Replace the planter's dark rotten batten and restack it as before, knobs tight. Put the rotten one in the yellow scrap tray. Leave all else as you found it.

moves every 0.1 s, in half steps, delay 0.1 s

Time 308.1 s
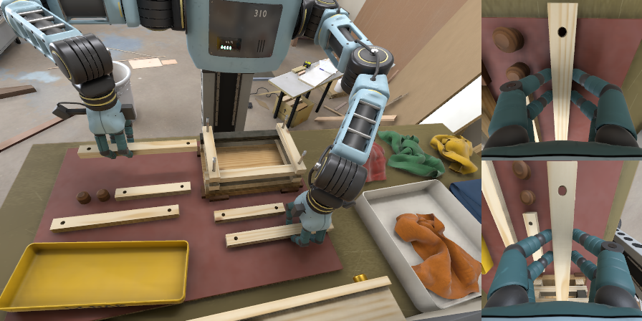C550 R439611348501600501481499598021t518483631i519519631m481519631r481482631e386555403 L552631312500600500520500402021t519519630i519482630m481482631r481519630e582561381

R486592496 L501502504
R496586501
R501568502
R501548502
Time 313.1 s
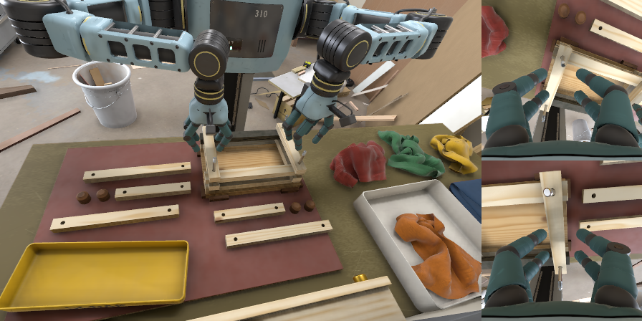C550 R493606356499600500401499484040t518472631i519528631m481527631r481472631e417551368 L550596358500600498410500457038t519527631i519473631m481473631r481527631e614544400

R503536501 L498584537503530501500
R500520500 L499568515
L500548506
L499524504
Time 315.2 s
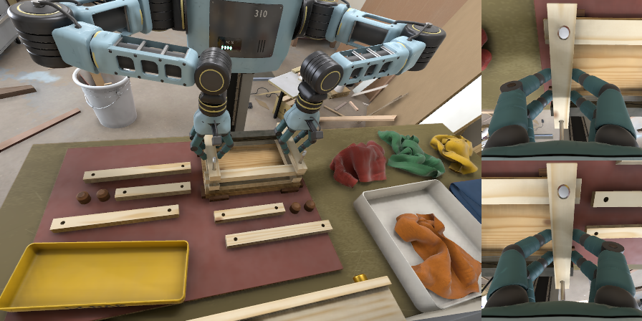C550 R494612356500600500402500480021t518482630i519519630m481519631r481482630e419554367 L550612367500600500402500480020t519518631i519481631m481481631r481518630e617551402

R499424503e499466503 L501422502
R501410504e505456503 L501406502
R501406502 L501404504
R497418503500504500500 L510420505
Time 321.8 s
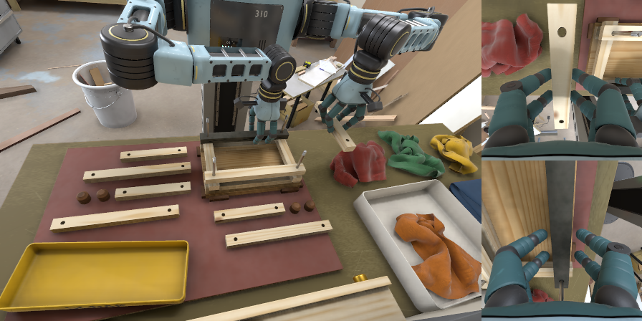C550 R529618381500600500480500598038t518473631i519527631m481527631r481473631e456556359 L575594372500600500402499480020t519518631i519481631m481481631r481518630e630548424

Rt500511500i500489500m500488500r500512500
Rt500502499i500497499m500496499r500503499
Rt500505498i500491497m500490496r500508497
Rt500511495i500483493m500482492r500516493
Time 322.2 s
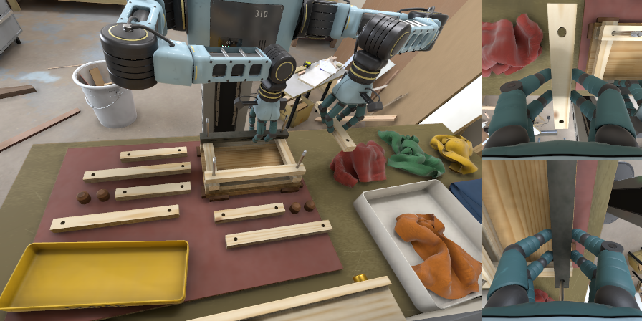C550 R529618381500600500480500598024t518481631i519520631m481520632r481480631e456556359 L575594372500600500402499480020t519518631i519481631m481481631r481518630e630548424

Rt500513495i500481492m500480491r500519492
hold
R499494503
R499482503
R498462501
R498436501
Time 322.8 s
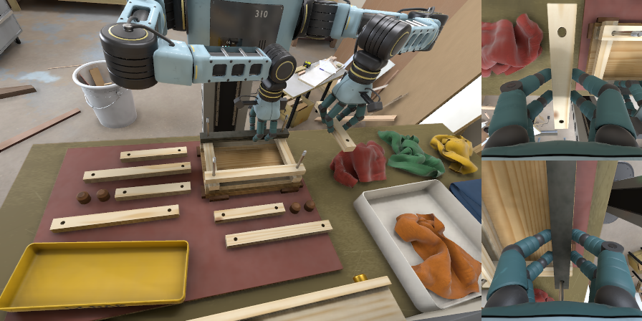C550 R529617381500600500480500598021t518482630i519518630m481518631r481481630e456556359 L575594372500600500402500480020t519518631i519481631m481481631r481518630e630548424

R498418501
R499406503
R498410501
R496424501
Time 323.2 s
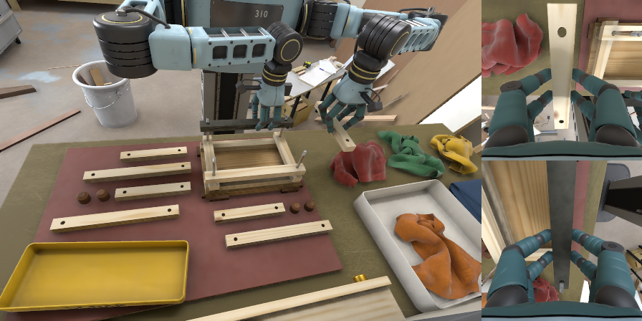C550 R529604381500600500480500598021t518482630i519518630m481518631r481481630e456550359 L575594372500600500402500480020t519518631i519481631m481481631r481518630e630548424

R492446496
R483470482500502500500
R470488462
R450498434498504501500
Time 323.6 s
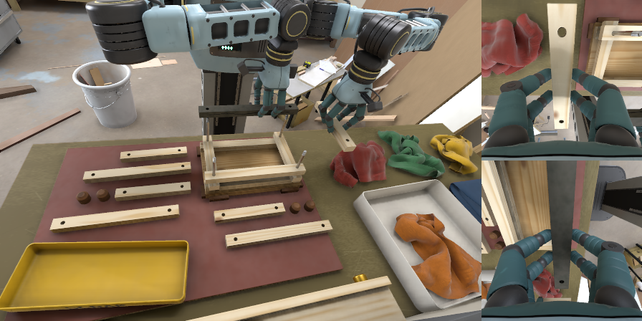C550 R528593380500600500480500598021t518482630i519518630m481518631r481481630e455545360 L575594372500600500402499480020t519518631i519481631m481481631r481518630e630548424

R433500413498504501500
R421500398496504501500
R417500391496504499500
R415500387496504499500
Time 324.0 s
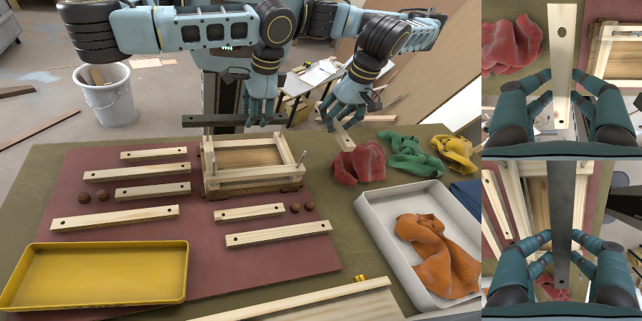C550 R518593366500600499482501598021t518482630i519518630m481518631r481481630e442547360 L575594372499600500402499480020t519518631i519481631m481481631r481518630e630548424

R415500387496506501500
R413498386496506501500
R413498386
R415498385496504499500
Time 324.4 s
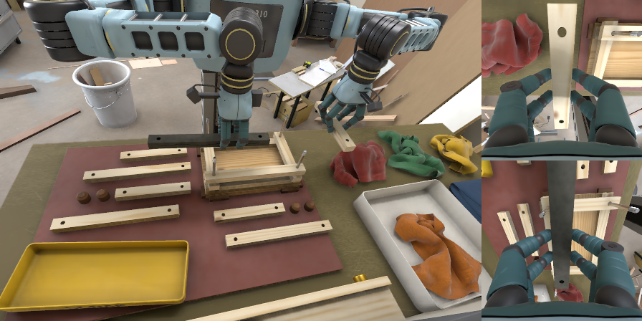C550 R503593346501600498485502599021t518482630i519518630m481518631r481481630e429549363 L575594372500600500402499480020t519518631i519481631m481481631r481518630e631548424

R415502385494504500500
R415510385494506500500e476500510
R415524385
R415544385496506501500
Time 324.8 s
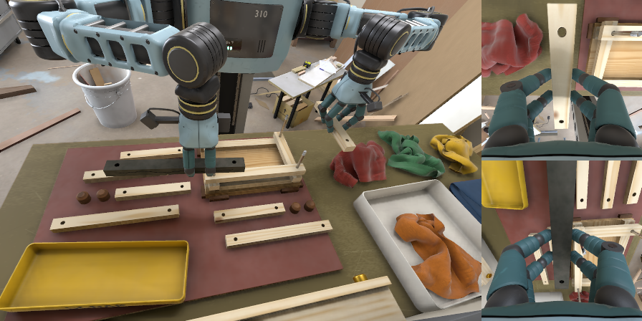C550 R488594325501600496488504599021t518482630i519518630m481518631r481481630e422550365 L575594372500600500402500480020t519518631i519481631m481481631r481518630e631548424

R415566385494504502500
R415582385494506502500
R418588388
R423588397494504500500
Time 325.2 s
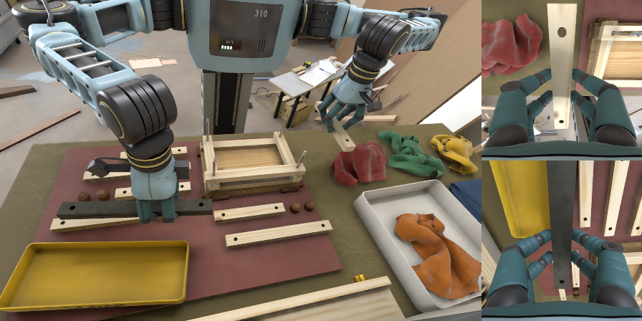C550 R474604304501600495491505599021t518482630i519518630m481518631r481481630e423553365 L575594372500600500402500480020t519518631i519481631m481481631r481518630e631548424

R434578412494504500500
R451560436
R470538462
R485518482
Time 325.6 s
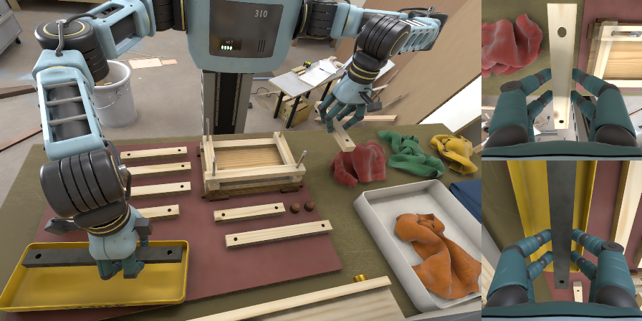C550 R461618288501600494493506600021t518482630i519518630m481518631r481481630e430559362 L575594372500600500402500480020t519518631i519481631m481481631r481518630e631548424

hold
hold
hold
R501508502498502501500
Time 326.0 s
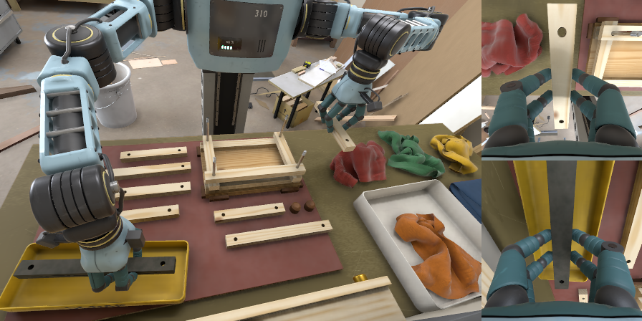C550 R460620285501600493494507600021t518482630i519518630m481518631r481481630e433560361 L575594372500600500402500480020t519518631i519481631m481481631r481518630e631548424

R503520501
R503538503
R501550504
R499548504
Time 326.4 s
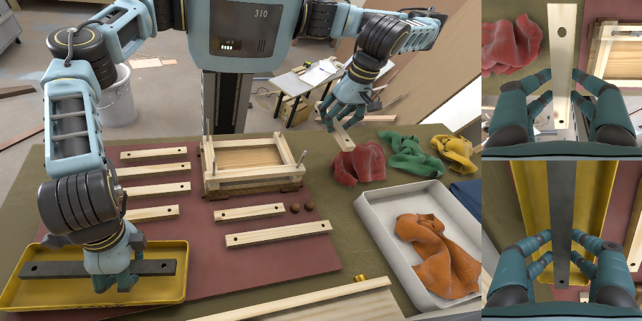C550 R460623285501600492494508600021t518482630i519518630m481518631r481481630e433562361 L575594372500600500402500480020t519518631i519481631m481481631r481518630e631548424

R499536503
hold
R499506503
hold
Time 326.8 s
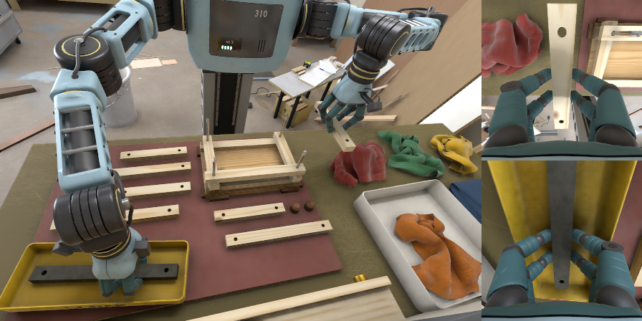C550 R460631285501600492494508600021t518482630i519518630m481518631r481481630e434565361 L575594372500600500402500480020t519518631i519481631m481481631r481518630e631548424

hold
Rt500506498i500491497m500491497r500509497
Rt500501500i500501500m500501500r500501500
Rt500498500i500502500m500502500r500498500
Rt500496500i500504500m500504500r500496500
hold
